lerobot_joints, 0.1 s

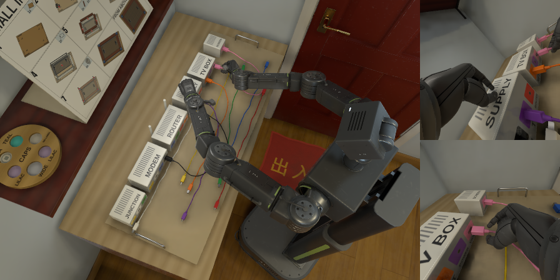R joints 59 24 -72 60 7 -65 147, 729 -228 50, 71 19 -68, 22 -97 -4, 6, tips 4 30 102, 12 59 106, 6 37 52, -8 36 47, -19 35 43. L joints 86 8 -119 48 21 -5 89, 744 -10 112, 41 -25 -88, -75 46 -48, 0, tips 14 -32 102, 13 -51 106, 5 -36 62, -8 -34 56, -18 -33 50. Torso joints 728. Base. Camera 151 579 1397, 25 -33 -91, -75 -66 3
{"right_j1.pos": 59.4, "right_j2.pos": 23.6, "right_j3.pos": -72.0, "right_j4.pos": 60.4, "right_j5.pos": 7.1, "right_j6.pos": -65.4, "right_j7.pos": 147.1, "right_grip.pos": 7, "right_thumb_x.pos": 4.1, "right_thumb_y.pos": 29.8, "right_thumb_z.pos": 101.5, "right_index_x.pos": 12.2, "right_index_y.pos": 58.6, "right_index_z.pos": 106.3, "right_middle_x.pos": 5.7, "right_middle_y.pos": 37.4, "right_middle_z.pos": 52.3, "right_ring_x.pos": -8.1, "right_ring_y.pos": 35.7, "right_ring_z.pos": 47.1, "right_little_x.pos": -18.5, "right_little_y.pos": 35.2, "right_little_z.pos": 42.9, "left_j1.pos": 86.0, "left_j2.pos": 8.3, "left_j3.pos": -118.9, "left_j4.pos": 48.1, "left_j5.pos": 21.2, "left_j6.pos": -5.0, "left_j7.pos": 88.9, "left_grip.pos": 0, "left_thumb_x.pos": 14.3, "left_thumb_y.pos": -31.9, "left_thumb_z.pos": 101.9, "left_index_x.pos": 13.4, "left_index_y.pos": -51.2, "left_index_z.pos": 105.9, "left_middle_x.pos": 4.8, "left_middle_y.pos": -36.3, "left_middle_z.pos": 62.4, "left_ring_x.pos": -8.3, "left_ring_y.pos": -33.7, "left_ring_z.pos": 55.7, "left_little_x.pos": -17.7, "left_little_y.pos": -32.9, "left_little_z.pos": 50.2, "t1.pos": 727.9, "forward.pos": 0.0, "left.pos": 0.0, "turn_left.pos": 0.0}

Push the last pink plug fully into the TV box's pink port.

{"right_j1.pos": 59.3, "right_j2.pos": 23.9, "right_j3.pos": -71.9, "right_j4.pos": 60.5, "right_j5.pos": 7.6, "right_j6.pos": -64.5, "right_j7.pos": 146.6, "right_grip.pos": 9, "right_thumb_x.pos": 9.8, "right_thumb_y.pos": 25.8, "right_thumb_z.pos": 103.6, "right_index_x.pos": 12.2, "right_index_y.pos": 55.4, "right_index_z.pos": 105.2, "right_middle_x.pos": 5.7, "right_middle_y.pos": 36.8, "right_middle_z.pos": 58.0, "right_ring_x.pos": -8.1, "right_ring_y.pos": 33.7, "right_ring_z.pos": 50.7, "right_little_x.pos": -18.0, "right_little_y.pos": 33.6, "right_little_z.pos": 46.6, "left_j1.pos": 84.2, "left_j2.pos": 7.3, "left_j3.pos": -118.6, "left_j4.pos": 45.8, "left_j5.pos": 20.5, "left_j6.pos": -4.2, "left_j7.pos": 88.5, "left_grip.pos": 45, "left_thumb_x.pos": 13.9, "left_thumb_y.pos": 4.8, "left_thumb_z.pos": 104.0, "left_index_x.pos": 13.4, "left_index_y.pos": -52.1, "left_index_z.pos": 106.1, "left_middle_x.pos": 4.7, "left_middle_y.pos": -36.2, "left_middle_z.pos": 62.3, "left_ring_x.pos": -8.5, "left_ring_y.pos": -34.2, "left_ring_z.pos": 55.8, "left_little_x.pos": -17.4, "left_little_y.pos": -33.0, "left_little_z.pos": 50.3, "t1.pos": 727.0, "forward.pos": 0.0, "left.pos": 0.0, "turn_left.pos": 0.0}
